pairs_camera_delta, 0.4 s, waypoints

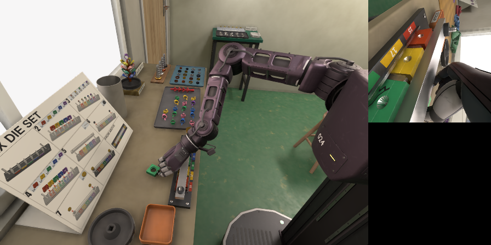R -68 157 667, -61 41 68, -41 56 -72, 24, tips 12 14 104, 13 64 105, 5 37 62, -8 34 56, -18 33 50. Camera 568, 3 -78 -63

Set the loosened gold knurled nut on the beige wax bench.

position x=+0 y=+10 z=+8 grip=+1 thumb thumb_x=+0 thumb_y=+0 thumb_z=+0 index index_x=+0 index_y=+0 index_z=+0 middle middle_x=+0 middle_y=+0 middle_z=-1 ring ring_x=+0 ring_y=+0 ring_z=+0 little little_x=+0 little_y=+0 little_z=+0
